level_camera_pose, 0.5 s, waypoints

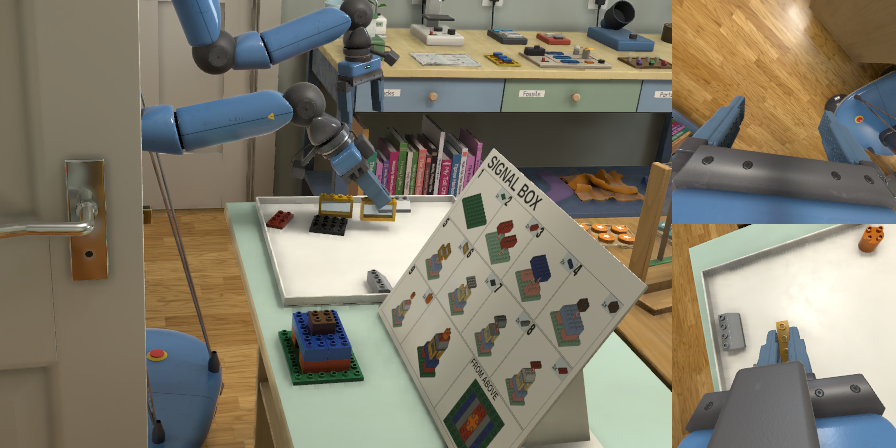R 123 605 1489, 67 75 5, 7 0 -100, 14. L 101 592 1967, 14 99 0, -70 10 -71, 94. Base. Camera 673, 3 41 91, 100 -7 0
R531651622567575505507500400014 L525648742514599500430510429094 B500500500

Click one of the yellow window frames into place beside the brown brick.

R526636589563575477465500406000
